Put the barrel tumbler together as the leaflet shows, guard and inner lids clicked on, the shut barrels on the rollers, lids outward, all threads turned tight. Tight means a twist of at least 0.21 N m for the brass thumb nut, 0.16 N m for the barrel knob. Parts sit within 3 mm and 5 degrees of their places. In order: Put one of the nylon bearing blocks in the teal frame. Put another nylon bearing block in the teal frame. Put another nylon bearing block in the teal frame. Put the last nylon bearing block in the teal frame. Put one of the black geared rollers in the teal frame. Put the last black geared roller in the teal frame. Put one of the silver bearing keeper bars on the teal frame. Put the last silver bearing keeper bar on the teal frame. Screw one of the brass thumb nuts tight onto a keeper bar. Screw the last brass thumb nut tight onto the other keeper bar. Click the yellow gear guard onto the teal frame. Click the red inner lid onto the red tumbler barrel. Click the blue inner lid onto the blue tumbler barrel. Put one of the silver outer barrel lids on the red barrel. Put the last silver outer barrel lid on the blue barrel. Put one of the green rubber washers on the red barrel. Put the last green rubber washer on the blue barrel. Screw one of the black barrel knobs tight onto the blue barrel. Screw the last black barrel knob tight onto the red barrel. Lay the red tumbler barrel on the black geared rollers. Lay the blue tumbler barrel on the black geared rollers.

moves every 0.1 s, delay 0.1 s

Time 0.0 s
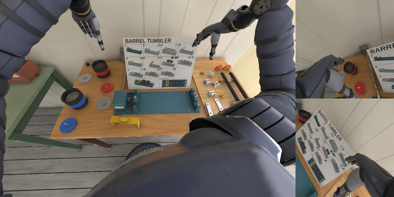C559 R568572363500600500457500590096t515488623i521606624m504606625r487607622l472604602e620577299 L449560364500600500543500409096t515512623i521394624m504394625r487393622l472396602e408542286

hold
R500491500 L500491500
R500477500 L500477500
R500476499 L500476499
R500488499 L500488499
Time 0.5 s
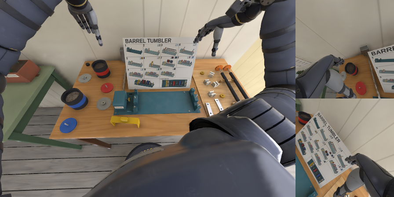C559 R569566363500600500458500591096t515488623i521606624m504606625r487607622l472604602e621572300 L449554364500600500543500410096t515512623i521394624m504394625r487393622l472396602e409539286

hold
hold
hold
hold
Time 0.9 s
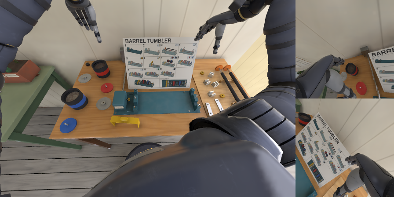C559 R568564363500600500457500591096t515488623i521606624m504606625r487607622l472604602e621570301 L449553364500600500543500410096t515512623i521394624m504394625r487393622l472396602e409537287

B500500499
L500500499 B500500490
B500500475
L502500500 B500500459
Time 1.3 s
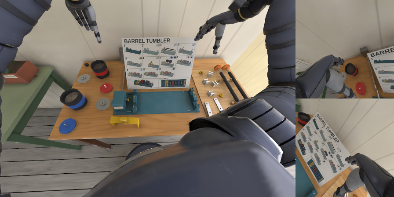C559 R569564363500600500457500591096t515488623i521606624m504606625r487607622l472604602e621570302 L449553364500600500543500410096t515512623i521394624m504394625r487393622l472396602e409537286

R503500499 B500500446
L504499500 B500500437
R502500499 L502499500 B500500432
B500500431
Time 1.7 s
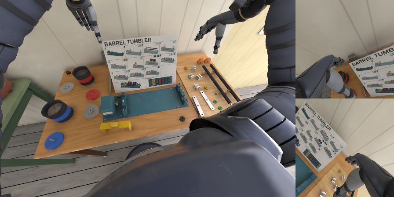C559 R569564363500600500457500591096t515488623i521606624m504606625r487607622l472604602e619570304 L449553364500600500542500409096t515512623i521394624m504394625r487393622l472396602e408537284

B500500435
B500500443
B500500454
B500500468
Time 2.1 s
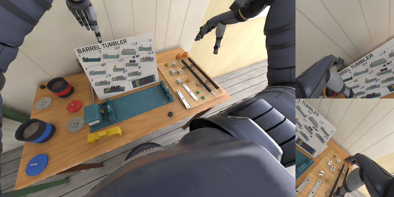C559 R569564363500600500457500591096t515488623i521606624m504606625r487607622l472604602e620570303 L449553364500600500543500409096t515512623i521394624m504394625r487393622l472396602e408537285

R498500500 L497500499 B500500485
R496499500
R496499500
hold
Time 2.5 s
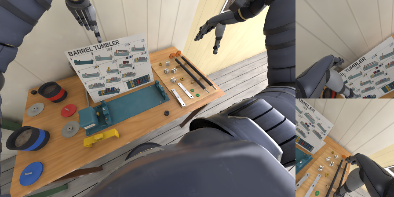C559 R568564363500600500457500590096t515488623i521606624m504606625r487607622l472604602e621570301 L449553364500600500543500410096t515512623i521394624m504394625r487393622l472396602e410537287

R501500500
L501500500
hold
hold
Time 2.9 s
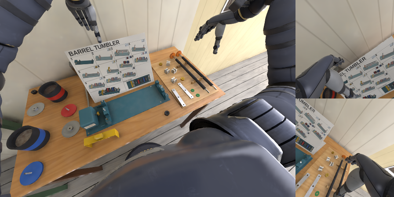C559 R568564363500600500457500591096t515488623i521606624m504606625r487607622l472604602e621570301 L449553364500600500543500409096t515512623i521394624m504394625r487393622l472396602e409537287

hold
Rm500497500
Ri498500500m500480498r500487501l500497502
Ri496500500m500453483r500460494l502476507
